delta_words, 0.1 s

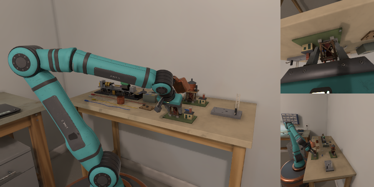R 161 353 879, 33 78 53, -84 -1 54, 52. Camera 396, -1 28 96, 100 3 0

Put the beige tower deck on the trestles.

R left 7 up 15 near 10 tipnear 1
